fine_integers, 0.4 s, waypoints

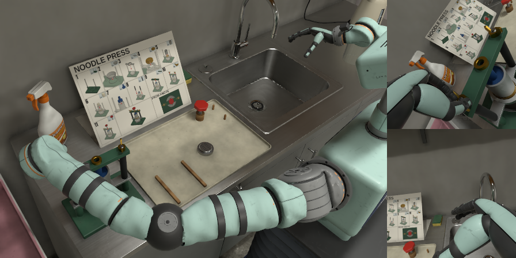R 397 -272 344, 34 73 -60, 92 -40 3, 81, tips 13 -10 103, 18 89 104, 3 90 105. L 520 553 229, 1 -1 -100, -86 50 -1, 13, tips 30 -28 103, 14 -53 105, 3 -54 105. Base. Camera -88 759 996, 47 -53 -71, -69 -72 8
39697,-27167,34393,-20451,-13578,-10456,8060,1261,-1034,10330,1783,8898,10428,339,8962,10528,52004,55283,22888,-15642,27174,-212,1313,3039,-2791,10267,1418,-5291,10468,331,-5438,10468,0,0,0

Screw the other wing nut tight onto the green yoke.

39621,-27189,34411,-20435,-13565,-10469,8060,1258,-1031,10331,1785,8896,10429,337,8960,10529,51784,55016,22723,-19079,24996,26,1975,1834,-2273,10437,1705,-5549,10529,329,-5627,10472,-2,-4,-6
